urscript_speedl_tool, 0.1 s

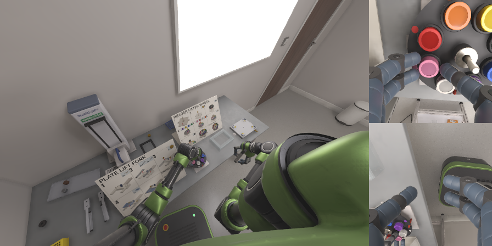R 347 752 341, -15 99 2, 48 9 -87, 32, tips 0 -25 146, 12 24 146, -12 24 146. L 63 821 342, -4 100 0, 85 3 53, 24, tips 0 20 145, 12 -21 147, -12 -21 146. Base. Camera 1678, 0 77 64, 100 0 0

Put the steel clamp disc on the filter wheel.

speedl(in_tool([0.000, 0.000, 0.000, 0.00, 0.00, 0.00]), a=5) # right
rq_move(189) # right
set_thumb([0.000, 0.000, 0.000]) # right
set_index([0.000, 0.000, 0.000]) # right
set_middle([0.000, 0.000, 0.000]) # right
speedl(in_tool([0.000, -0.004, -0.010, -0.02, 0.03, -0.06]), a=5) # left
rq_move(200) # left
set_thumb([0.000, 0.000, 0.000]) # left
set_index([0.000, 0.000, 0.000]) # left
set_middle([0.000, 0.000, 0.000]) # left
set_base([0.000, 0.000, 0.00])
